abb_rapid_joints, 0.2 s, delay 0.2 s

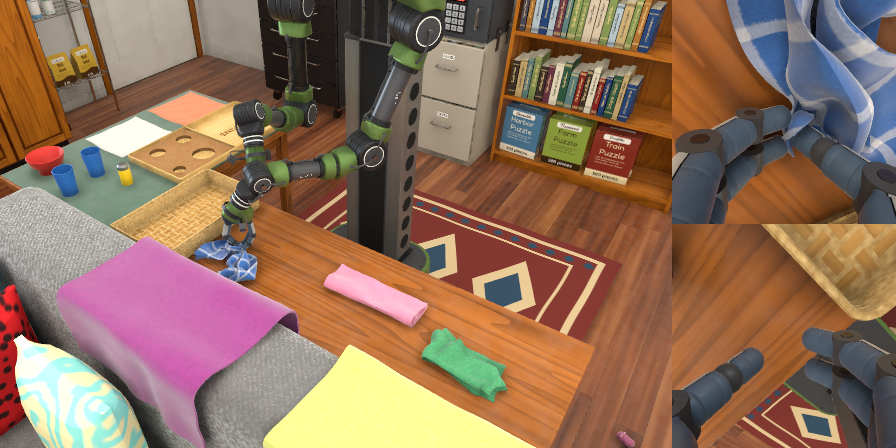R joints -12 -7 127 23 -86 149, 431 -104 118, 0 0 -100, -66 -75 0, 26, tips 0 -22 145, 12 21 146, -12 21 147. L joints -28 18 79 9 -57 166, 576 -58 17, 1 0 -100, 77 -64 1, 0, tips 0 12 145, 12 -4 147, -12 -4 147. Torso joints 539. Base. Camera 1440 944 1065, -64 -48 -61, -59 81 -2
T_ROB_R: MoveAbsJ [-11.9,-6.8,126.5,22.6,-85.9,148.8], vmax, fine, tool0;
T_ROB_R: g_MoveTo 26.1;
T_ROB_R: Set_thumb [0.0,-22.4,145.3];
T_ROB_R: Set_index [11.5,20.6,146.4];
T_ROB_R: Set_middle [-11.5,21.1,146.8];
T_ROB_L: MoveAbsJ [-27.9,18.0,79.0,9.3,-57.4,165.6], vmax, fine, tool0;
T_ROB_L: g_MoveTo 0.0;
T_ROB_L: Set_thumb [0.0,12.2,145.1];
T_ROB_L: Set_index [11.5,-4.0,146.6];
T_ROB_L: Set_middle [-11.5,-3.5,147.1];
Set_torso [539.4];
Set_base [0.0,0.0,0.0];

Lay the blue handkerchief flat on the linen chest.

T_ROB_R: MoveAbsJ [-11.9,-6.9,126.7,22.6,-86.0,148.8], vmax, fine, tool0;
T_ROB_R: g_MoveTo 26.6;
T_ROB_R: Set_thumb [0.0,-22.5,145.3];
T_ROB_R: Set_index [11.5,20.7,146.4];
T_ROB_R: Set_middle [-11.5,20.8,146.7];
T_ROB_L: MoveAbsJ [-24.0,11.2,94.1,11.3,-67.0,163.2], vmax, fine, tool0;
T_ROB_L: Set_thumb [0.0,0.1,140.4];
T_ROB_L: Set_index [11.5,4.7,142.9];
T_ROB_L: Set_middle [-11.5,6.4,142.2];
Set_base [0.0,0.1,0.0];
